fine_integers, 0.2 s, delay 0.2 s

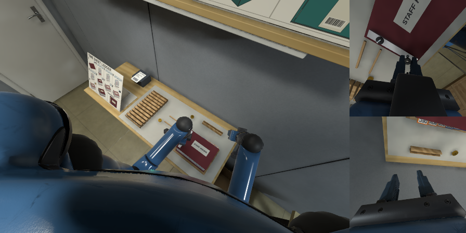R 460 -217 208, 54 0 -84, 0 100 0, 44. L 365 54 128, 0 0 -100, -100 -2 0, 16. Base. Head 17 60. Camera 94 19 887, 48 14 -86, 29 -96 0
46044,-21692,20811,-60,25712,-35,4405,36477,5394,12829,22382,-21993,-13,1619,0,0,0,2905,10415

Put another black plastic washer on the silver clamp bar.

46053,-21686,20811,-60,25712,-35,4405,36527,5396,11768,22380,-21995,-12,1334,-13,-1,0,2899,10413
